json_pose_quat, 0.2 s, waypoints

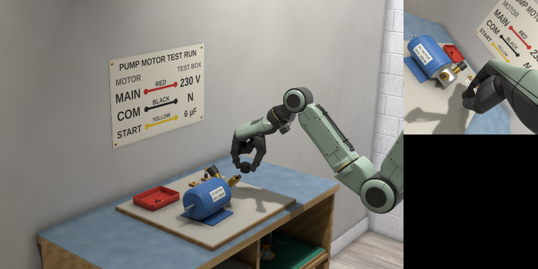R 644 -70 123, 13 -7 -99, 98 13 12, 13, tips 19 34 149, 21 77 151, 8 54 76, -13 52 67. Base. Camera 37 1484 751, 42 -86 -30, -90 -44 0
{"arm": {"position": [0.644, -0.070, 0.123], "rotation": [0.070, 0.658, 0.749, 0.017], "gripper": 0.013, "thumb": [0.019, 0.034, 0.149], "index": [0.021, 0.077, 0.151], "middle": [0.008, 0.054, 0.076], "ring": [-0.013, 0.052, 0.067]}, "base": [0.000, 0.000, 0.000]}

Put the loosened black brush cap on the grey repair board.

{"arm": {"position": [0.654, -0.077, 0.101], "rotation": [0.023, 0.735, 0.678, 0.007], "gripper": 0.000, "thumb": [0.019, 0.043, 0.146], "index": [0.022, 0.069, 0.149]}}
